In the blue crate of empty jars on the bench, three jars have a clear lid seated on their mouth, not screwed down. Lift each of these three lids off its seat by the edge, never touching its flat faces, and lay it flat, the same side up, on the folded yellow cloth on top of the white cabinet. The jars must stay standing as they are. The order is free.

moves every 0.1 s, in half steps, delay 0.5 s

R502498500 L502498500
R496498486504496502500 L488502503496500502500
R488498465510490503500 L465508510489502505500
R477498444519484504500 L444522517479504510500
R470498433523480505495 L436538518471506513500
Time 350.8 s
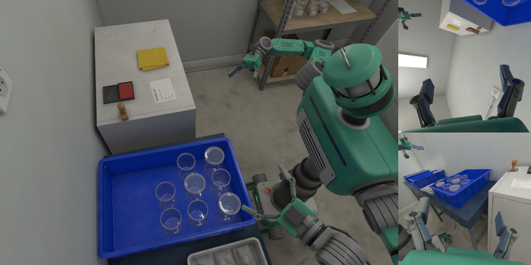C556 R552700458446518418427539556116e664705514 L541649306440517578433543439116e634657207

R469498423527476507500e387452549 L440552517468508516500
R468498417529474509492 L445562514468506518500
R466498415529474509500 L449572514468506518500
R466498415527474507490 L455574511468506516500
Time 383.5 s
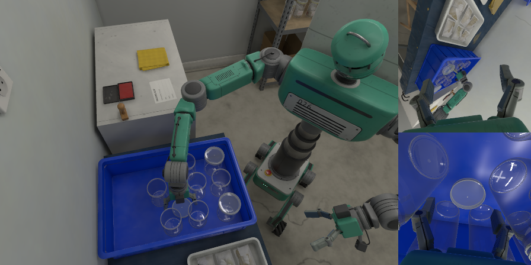C556 R485748325504598479599500517104e499689420 L585694289417556491473447420116e690607314

R503508502
R503508502
R502508501
R502508501
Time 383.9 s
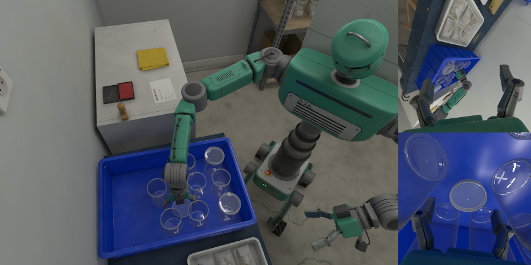C556 R485750325504598479599500517104e499690419 L585694289417556491473447420116e690607314

R502508501
R502508501e506514492
R502508501
R503508502
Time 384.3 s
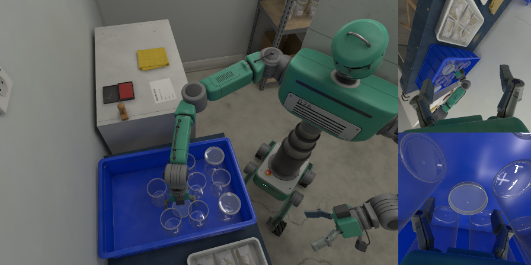C556 R485752325504598479599500517104e499691419 L585694289417556491473447420116e690607315

R502508501
R502508501
R502506501
hold
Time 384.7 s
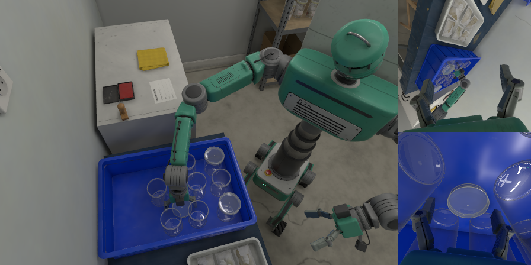C556 R485755325504598479599500517104e500693419 L585694289417556491473447420116e691607314

hold
hold
R502496501500500500466
hold
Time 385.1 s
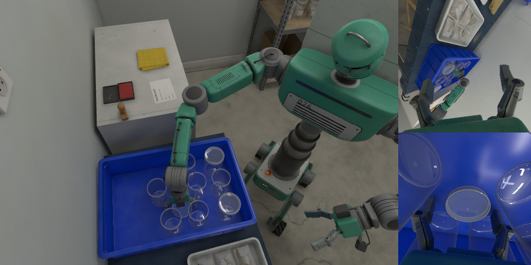C556 R485757325504598479599500517104e500693419 L585694289417556491473447420116e691607314

hold
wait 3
R502492504
R502484504
R502470504
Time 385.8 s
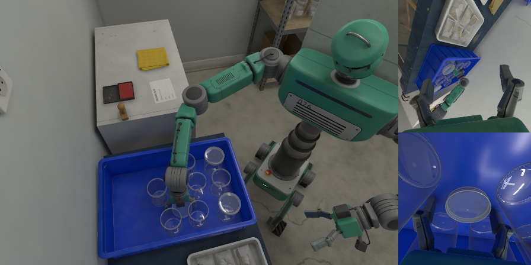C556 R485758325504598479599500517083e500694419 L585694289417556491473447420116e691607314

R504460505
R504448505e497484500
R504438505e497482500
R504430505
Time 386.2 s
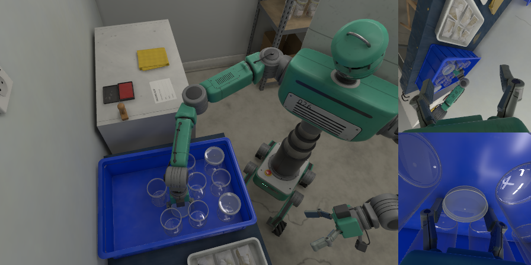C556 R485757325504598479599500517080e500693419 L585694289417556491473447420116e691607314

R503426502
R503424502
R503426502e502472491
R502424501e503472492
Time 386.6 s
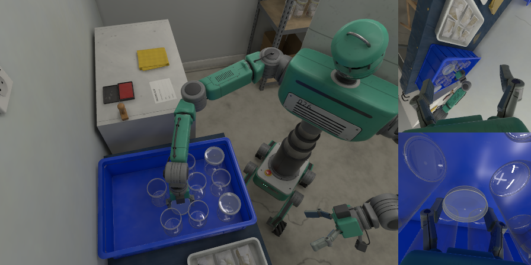C556 R486747326504598479599500517080e498689421 L585694289417556491473447420116e691607314

R502424501e505470486
R502428501e506470489
R504440501e506476492
R503458500
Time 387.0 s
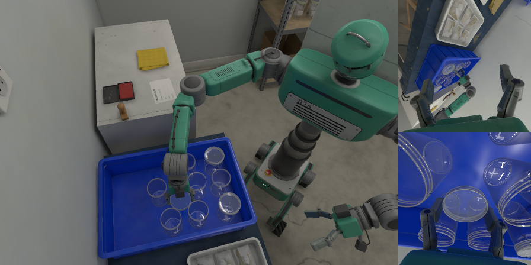C556 R486733326504598479599500517080e498683421 L585694289417555491473447420116e691607314

R502478501
hold
hold
hold
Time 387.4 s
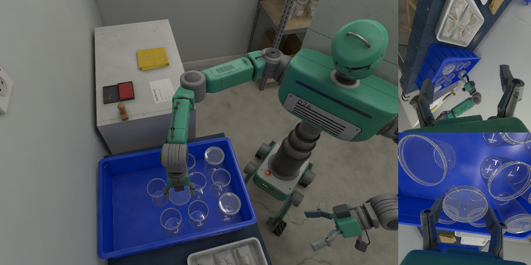C556 R486719326504598479599500517080e498676421 L585694289417555491473447420116e691607314

R498474519500508500500
R494454541500518500500
R486444567499526502500
R480452591500532500500e474490576
R473462603501536498500e475494587
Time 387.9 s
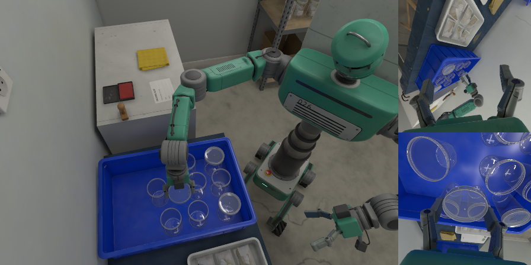C556 R486715326504598479599500517080e498674420 L585694289417556491473447420116e690607315

R471474609501536498500e479500592
R471480609501536498500e484502592
R470486611501536498500 Le495504494
R468490609501536498500
